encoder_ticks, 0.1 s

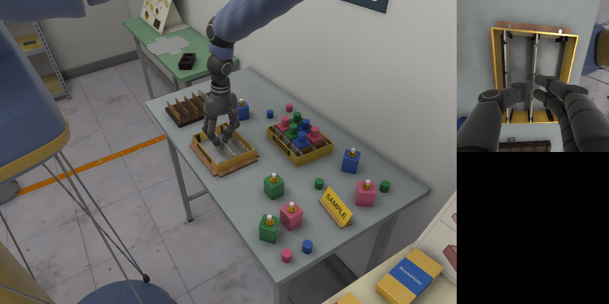R joints 87 24 -124 107 -56 -8 5, 606 -77 54, -8 2 -100, -96 26 9, 0, tips 0 -11 177, 15 11 178, -15 11 178. Torso joints 888. Base. Camera 39 -762 748, 50 58 -65, 71 -70 -8
3042,2324,637,3269,1407,1961,2109,0,0,-11,177,15,11,178,-15,11,178,888,0,0,2048

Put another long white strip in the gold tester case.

3042,2323,637,3268,1406,1962,2109,4,0,-14,176,15,15,177,-15,13,178,888,0,0,2048
